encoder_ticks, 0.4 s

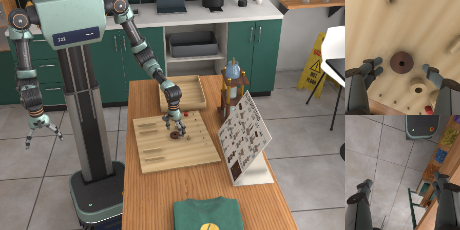R joints 10 8 104 8 -114 -88, 458 -274 236, 0 0 -100, 0 100 0, 126, tips 0 -75 146, 12 74 147, -12 74 147. L joints 2 19 75 20 -78 14, 417 380 50, 0 0 -100, -95 -32 0, 85, tips 0 51 146, 12 -50 146, -12 -50 147. Torso joints 928. Base. Camera 1920 -254 1230, -77 32 -55, 41 91 -4
2164,2137,3230,2144,752,1047,126,0,-75,146,12,74,147,-12,74,147,2075,2268,2902,2273,1161,2202,85,0,51,146,12,-50,146,-12,-50,147,928,0,0,2048

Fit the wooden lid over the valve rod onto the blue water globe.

2164,2137,3230,2145,752,1048,126,0,-75,146,12,74,147,-12,74,147,2077,2270,2898,2276,1162,2200,85,0,52,145,12,-50,146,-12,-51,147,928,0,0,2048
